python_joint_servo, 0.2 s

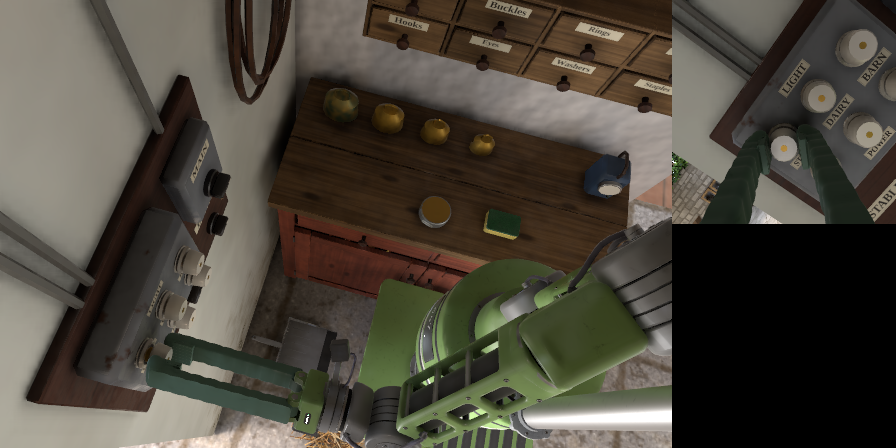R joints -45 7 139 -130 67 20, 628 240 1490, 100 0 0, 0 -70 -71, 31. Torso joints 194. Camera 434 273 2234, 3 -36 -93, -96 -26 7
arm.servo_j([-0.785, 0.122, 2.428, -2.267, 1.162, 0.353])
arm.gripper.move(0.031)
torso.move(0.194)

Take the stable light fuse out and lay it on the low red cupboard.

arm.servo_j([-0.783, 0.122, 2.433, -2.273, 1.169, -0.125])
arm.gripper.move(0.000)
